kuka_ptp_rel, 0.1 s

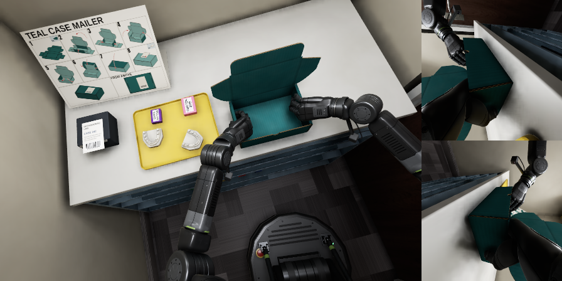R joints 39 10 -38 72 60 -47 -95, 597 9 900, 72 14 -68, -19 98 1, 5, tips 15 31 124, 21 52 125, 5 51 125, -13 51 122, -27 51 109. L joints 26 39 -33 87 65 -36 -85, 574 230 884, 74 11 -66, -15 99 0, 5, tips 12 -36 124, 20 -55 125, 4 -57 124, -12 -57 121, -27 -57 109. Torso joints 377. Base. Camera 235 285 1704, 33 5 -94, -14 -99 -10

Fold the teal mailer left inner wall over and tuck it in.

R: PTP_REL {A1 0.20, A2 -0.17, A3 0.04, A4 -0.33, A5 -0.27, A6 -0.01, A7 0.47}
R: GRIP(6.5)
R: SET_thumb({thumb_x 0.0, thumb_y -2.9, thumb_z 0.6})
R: SET_index({index_x 0.0, index_y 1.1, index_z 0.6})
R: SET_middle({middle_x 0.0, middle_y 1.0, middle_z 0.5})
R: SET_ring({ring_x -0.1, ring_y 1.0, ring_z 0.0})
R: SET_little({little_x -0.5, little_y 1.5, little_z 0.1})
L: PTP_REL {A1 0.87, A2 0.02, A3 -0.15, A4 -0.49, A5 0.95, A6 -1.05, A7 -0.39}
L: GRIP(6.5)
L: SET_thumb({thumb_x -0.5, thumb_y 2.6, thumb_z 0.5})
L: SET_index({index_x 0.1, index_y -2.1, index_z 0.1})
L: SET_middle({middle_x 0.0, middle_y -1.4, middle_z 0.0})
L: SET_ring({ring_x 0.0, ring_y -1.4, ring_z 0.1})
L: SET_little({little_x 0.0, little_y -1.0, little_z 0.0})
